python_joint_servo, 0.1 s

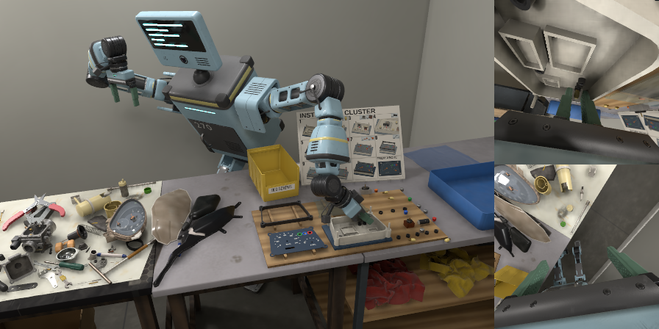R joints 149 40 -71 108 -57 115 -100, 393 -179 376, 0 0 -100, 0 -100 0, 110. L joints 10 119 -36 95 -94 65 -35, 221 747 45, -50 50 -71, -70 -71 0, 17. Torso joints 327. Base. Camera 1243 1065 792, -70 -55 -46, -59 81 -7
right.servo_j([2.594, 0.690, -1.241, 1.889, -0.992, 2.005, -1.751])
right.gripper.move(0.110)
left.servo_j([0.174, 2.076, -0.636, 1.658, -1.642, 1.129, -0.608])
left.gripper.move(0.017)
torso.move(0.327)
base.move(0.000, 0.000, 0.000)

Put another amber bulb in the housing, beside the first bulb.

left.servo_j([0.186, 2.089, -0.645, 1.668, -1.634, 1.130, -0.611])
left.gripper.move(0.023)
